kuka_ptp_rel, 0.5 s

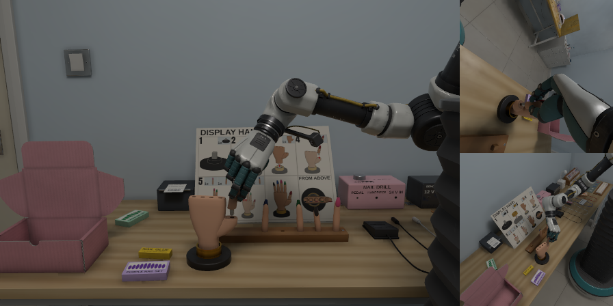R joints 2 32 107 61 -71 -83, 455 -292 163, 47 -8 -88, 15 99 -2, 9, tips 15 33 124, 24 53 125, 7 61 125, -10 40 63, -21 39 58. Torso joints 459. Base. Camera 362 423 387, 15 -97 -18, -99 -15 -2

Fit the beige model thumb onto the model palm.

PTP_REL {A1 -0.41, A2 -1.34, A3 -0.87, A4 -1.60, A5 0.58, A6 -2.04}
GRIP(5.7)
